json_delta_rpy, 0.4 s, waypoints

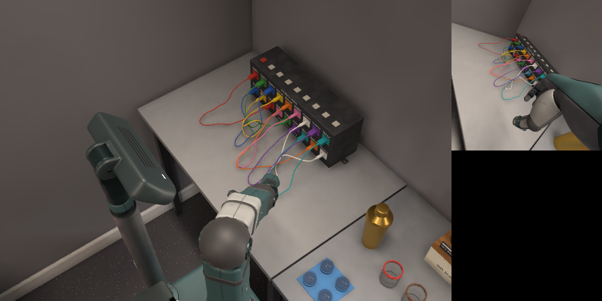R 356 268 232, -2 12 -99, 85 52 5, 25, tips 15 19 125, 15 75 125, 6 43 75. Base. Camera -132 -382 1497, 30 54 -78, 83 -55 -6

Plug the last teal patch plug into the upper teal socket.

{"done": true}
